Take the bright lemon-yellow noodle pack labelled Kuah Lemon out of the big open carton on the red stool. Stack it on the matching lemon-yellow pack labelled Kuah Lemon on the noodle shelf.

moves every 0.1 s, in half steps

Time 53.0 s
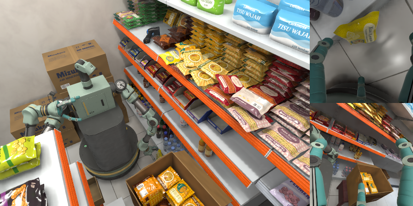C542 R373692457597507523524497403142t500418647i571541647m429541647e301746410 L465909516529593524542510410142t500601636i561465650m439465650e476791516

Lt500507494
Lt500507494i497502500m503502500
Li497502500m503502500
Li497502500m503502500
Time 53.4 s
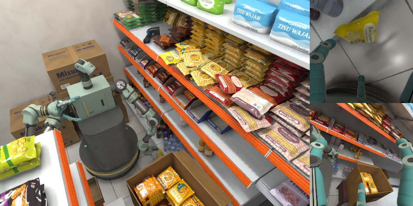C542 R373692457597507523524497403142t500418647i571541647m429541647e301746410 L464909516529593524542510410142t500609629i557467650m443467650e476791516

Lt500502498i497502500m503502500
Lt500502498i497502500m503502500
L500500500i497502500m503502500
R499506501e500514500 L500508500t500501498i497502500m503502500e499510499
R499520501e500526500 L500520500t500501499i497502500m503501500e499522499
R499530501e500536500 L500530500i497501500m503501500e499532499
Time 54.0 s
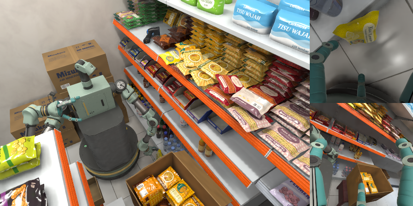C542 R373693457597507523524497403142t500418647i571541647m429541647e301748410 L464910516529593524542510410138t500611627i552470650m448470650e476792516

R500530503e500534500 L500528500i497501500m503501500e501532499
Li498501500
R500506503 L500506500i498501500m502501500
hold
